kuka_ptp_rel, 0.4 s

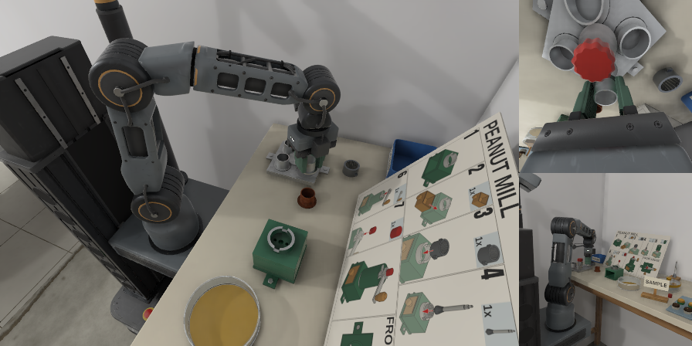R joints -27 1 105 0 75 -108, 392 170 54, -1 0 -100, 71 70 0, 32. Torso joints 269. Base. Camera 486 -307 513, -30 63 -72, 92 39 -4

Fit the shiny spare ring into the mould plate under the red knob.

PTP_REL {A1 -3.88, A2 -0.79, A3 3.57, A4 -7.02, A5 -4.26, A6 6.11}
GRIP(25.8)
